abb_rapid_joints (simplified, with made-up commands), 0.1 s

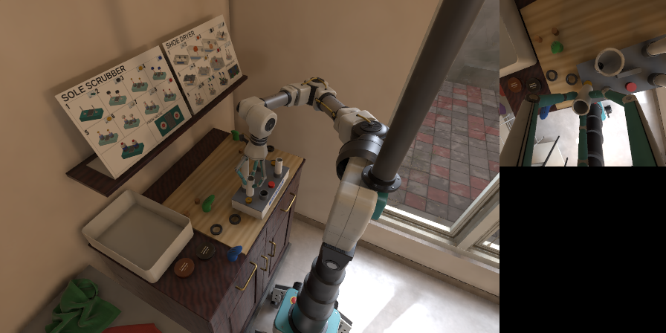R joints 81 53 -76 125 -95 91 31, 385 -114 208, 10 11 -99, -75 -64 -15, 25, tips 0 -18 197, 17 10 198, -17 10 199. Torso joints 493. Base. Camera 44 551 1019, 33 -64 -69, -89 -46 0
MoveAbsJ [80.5,52.5,-75.9,125.4,-94.6,90.9,31.1], v10, fine, tool0;
g_MoveTo 25.2;
Set_thumb [0.0,-17.6,197.3];
Set_index [17.1,9.8,198.2];
Set_middle [-17.0,10.0,198.6];
Set_torso [493.5];
Set_base [0.0,0.0,0.0];

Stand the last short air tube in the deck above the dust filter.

MoveAbsJ [77.6,62.0,-74.5,127.6,-90.2,87.7,11.2], v400, fine, tool0;
g_MoveTo 21.3;
Set_thumb [0.0,6.6,189.0];
Set_index [-18.1,-10.1,181.3];
Set_middle [20.8,-10.2,180.6];
